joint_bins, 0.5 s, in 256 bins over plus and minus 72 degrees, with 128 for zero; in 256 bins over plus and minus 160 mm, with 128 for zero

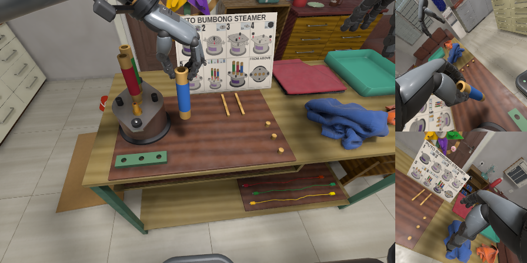R joints 50 122 -26 119 110 -66 29, 495 -382 1162, 0 0 -100, 100 0 0, 96, tips 17 -13 122, 29 106 123, 6 107 125, -18 107 121. L joints 95 63 -65 108 124 -66 -25, 505 8 1086, 2 0 -100, 1 100 0, 23, tips 17 -26 123, 25 -66 125, 6 -65 125, -14 -60 121. Torso joints 577. Camera 127 -5 1326, 64 -4 -77, -6 -100 0

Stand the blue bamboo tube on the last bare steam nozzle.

128 128 128 128 128 128 128 255 128 128 128 128 128 128 128 128 128 128 128 128 125 144 133 112 141 107 104 22 128 128 128 128 128 128 128 128 128 128 128 128 128
